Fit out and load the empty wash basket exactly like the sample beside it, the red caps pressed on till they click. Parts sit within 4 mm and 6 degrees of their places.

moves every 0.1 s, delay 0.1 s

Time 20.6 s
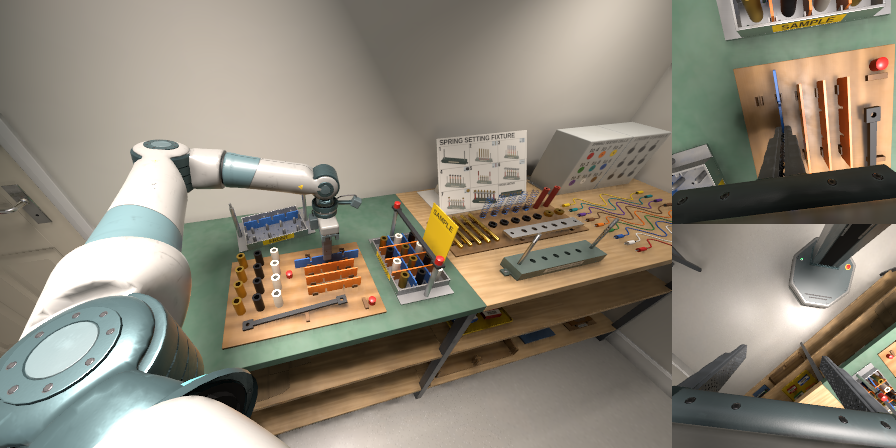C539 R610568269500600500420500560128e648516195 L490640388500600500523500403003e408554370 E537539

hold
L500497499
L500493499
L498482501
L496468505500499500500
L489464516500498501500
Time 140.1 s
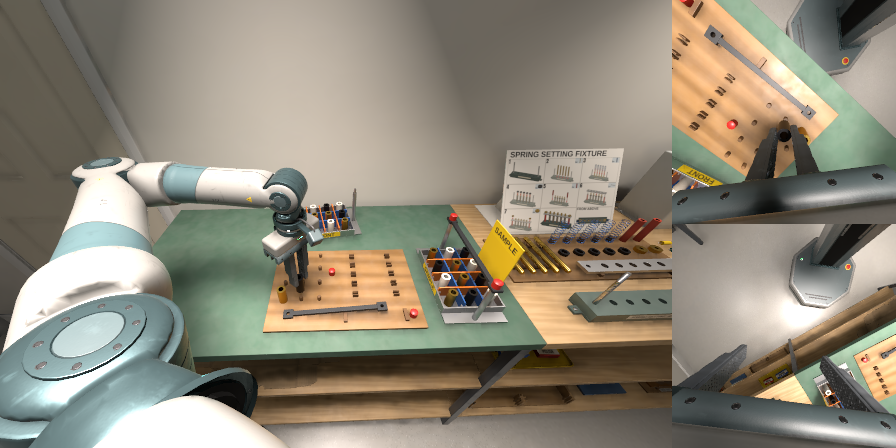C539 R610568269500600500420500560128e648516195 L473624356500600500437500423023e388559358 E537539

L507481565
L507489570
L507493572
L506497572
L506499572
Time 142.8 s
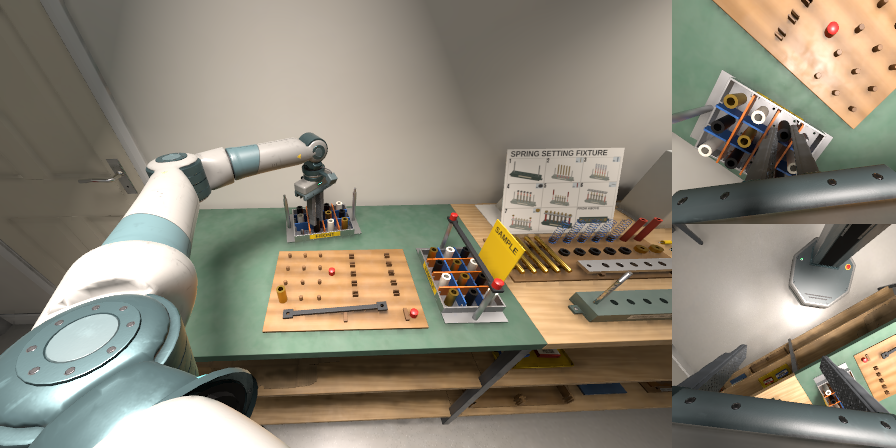C539 R610568269500600500420500560128e648516194 L479633423499600500437499423023e412562371 E537539

L500507498
hold
hold
hold
L500500499500500500510
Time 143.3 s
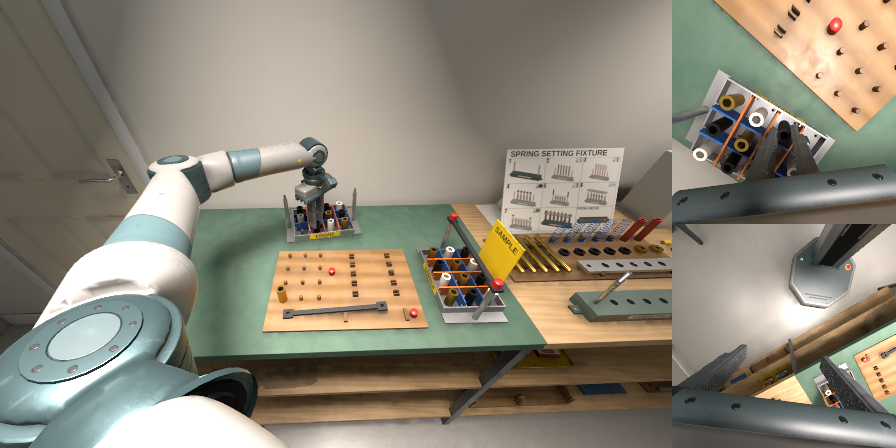C539 R610568269500600500420500560128e648516194 L480635423499600500437500423023e412563371 E537539

L500500499500500500509
hold
L499498499
L499496499
L499492499
L499484496
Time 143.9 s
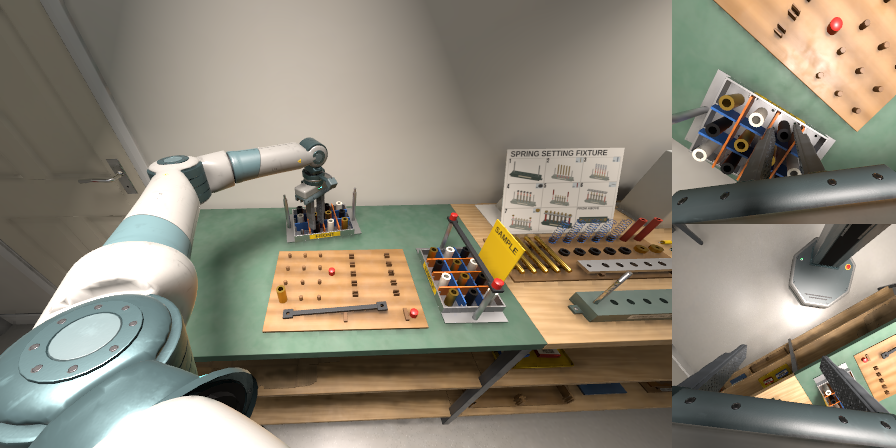C539 R610568269500600500420500560128e648516194 L479635423499600500437500423032e412563371 E537539

L498473491
L494468478500500500506
L490469461
L485477445
L482486436
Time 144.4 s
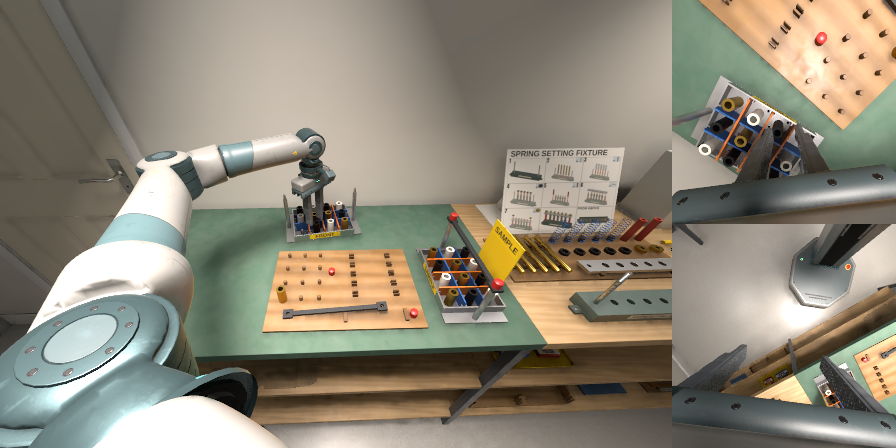C539 R610568269500600500420500560128e648516194 L478626417499600500437500423038e407560369 E537539

L480494432
L480500430
L481502429
L481504429
L481504429
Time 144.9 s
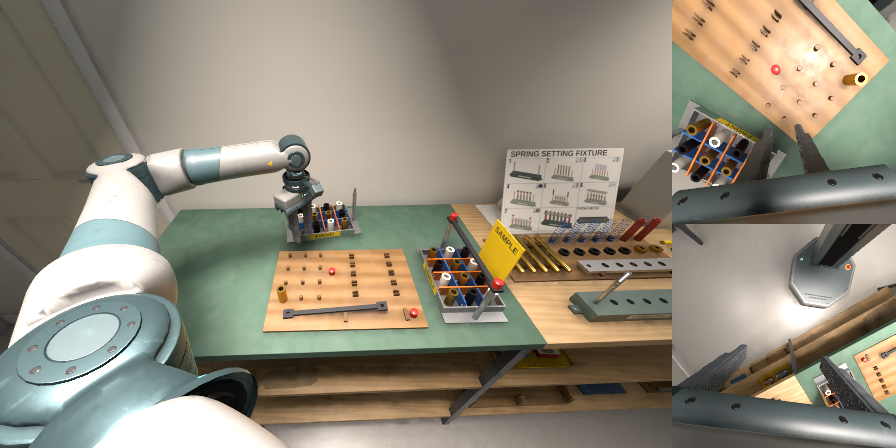C539 R610568269500600500420500560128e648516195 L471624391499600501437501423038e391558360 E537539

L480505429
L481505431
L483505436
L486505446
L489504460
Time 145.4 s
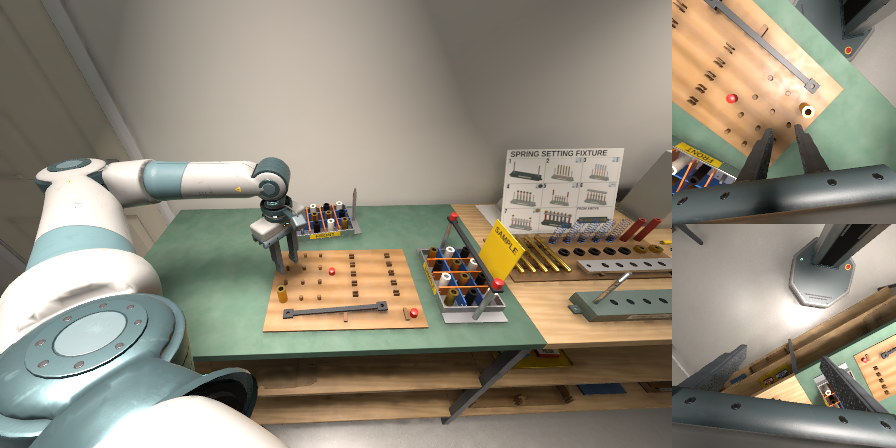C539 R610568269500600500420500560128e648516195 L463626364499600501437501423038e379556351 E537539

L493502474
hold
hold
L499499497
hold
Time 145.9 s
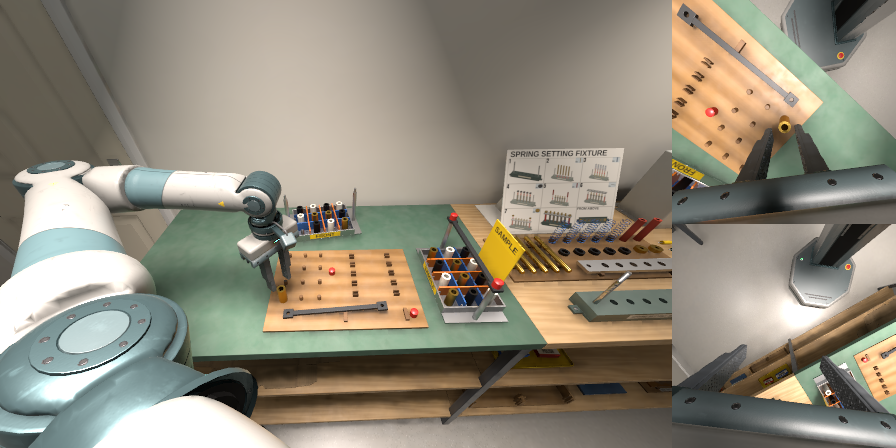C539 R611568269500600500420500560128e648516195 L460627354499600500437500423038e376555348 E537539

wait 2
L500503499
L500507499
L500514499
L500519498
L500519498500500499500
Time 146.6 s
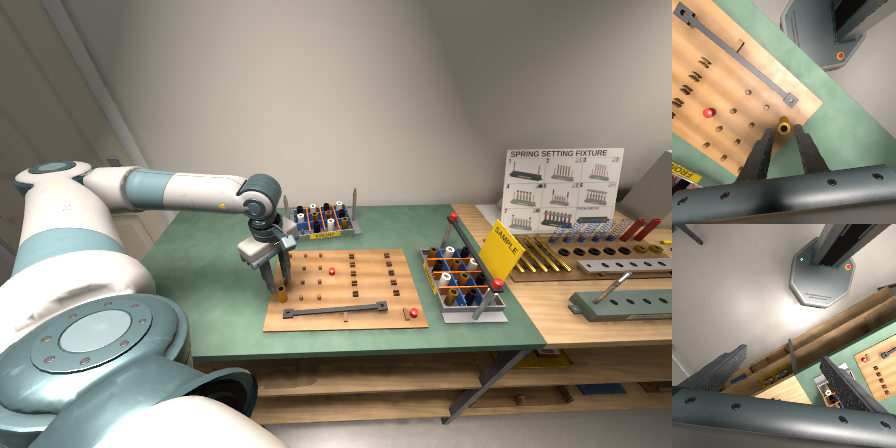C539 R611568269500600500420500560128e648516195 L460629353499600500437500423038e376556348 E537539

L500515498
L500510499
L500505499
L500502499
hold
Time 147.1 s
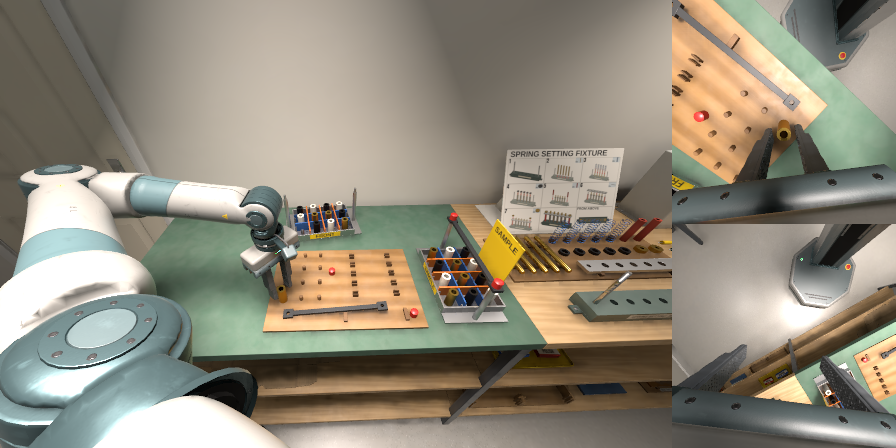C539 R611568269500600500420500560128e648516195 L460635353500600500437500423038e376557348 E537539

hold
L500500499500500500477
hold
hold
hold
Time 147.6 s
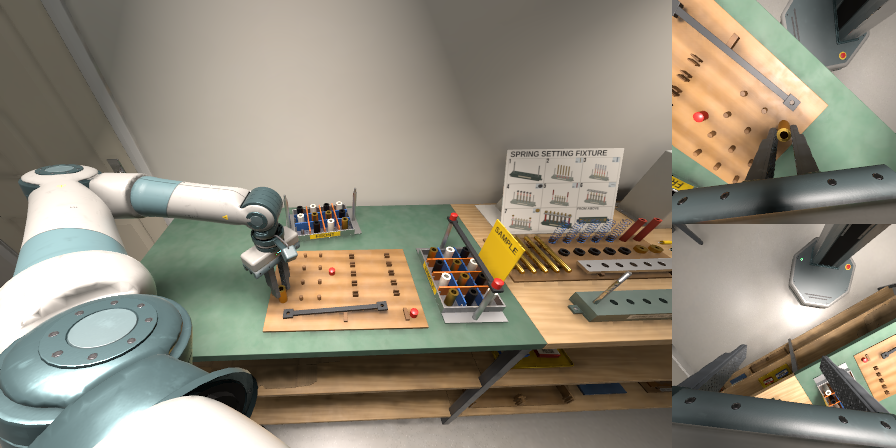C539 R611568269500600500420500560128e648516195 L460635353500600500437500423023e376557348 E537539

L500499499
L500495499
L500489499
L500475499
L500463502
L501458516e503491504
L503460535e506492508
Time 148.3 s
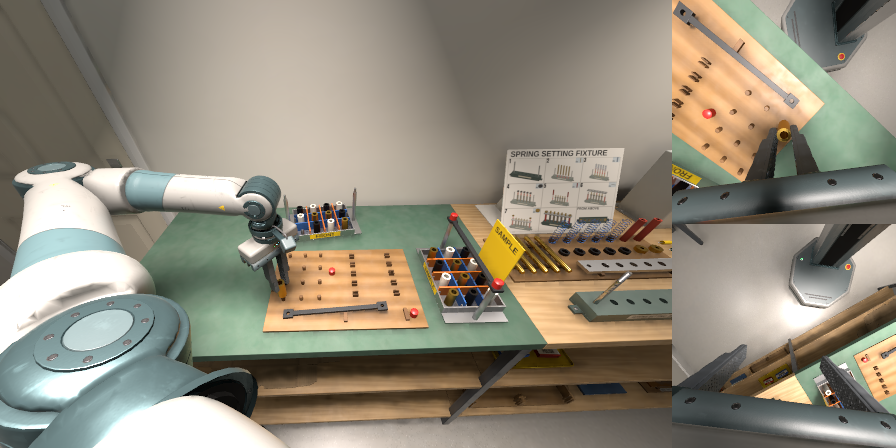C539 R611568269500600500420500560128e648516195 L460628354500600500437500423023e376556348 E537539

L505470552e513495513
L506480563
L506489568
L506493570
L506497571
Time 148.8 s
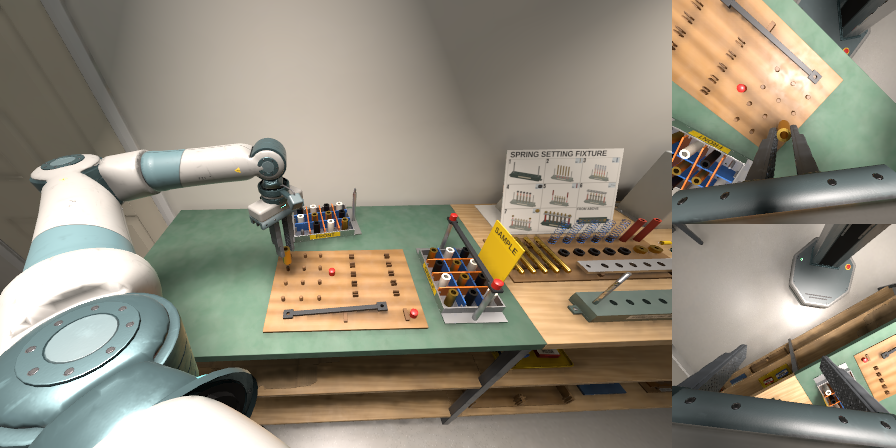C539 R611568269500600500420500560128e648516195 L462618376500600499437499423023e380554352 E537539

L506498571
L507500571
L507502570e534502524
L507504566e534503522
L506505560
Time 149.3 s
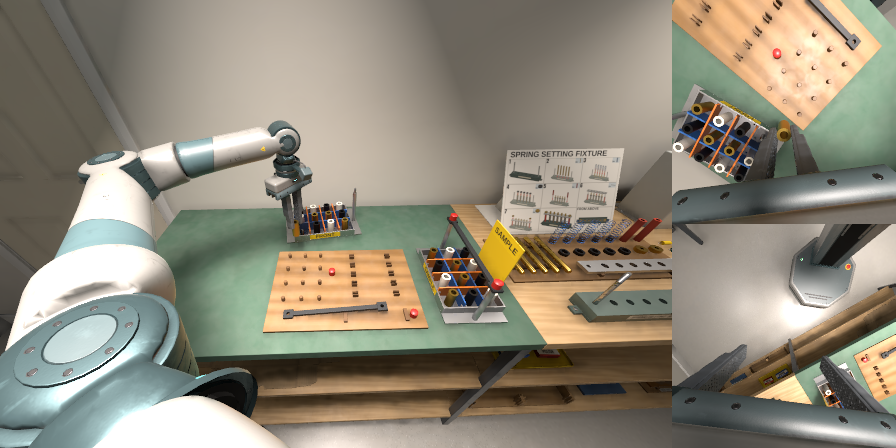C539 R610568269500600500420500560128e648516194 L465618405500600498437499423023e391556360 E537539

L504507545
L502508530
L501507515
L500503506
hold
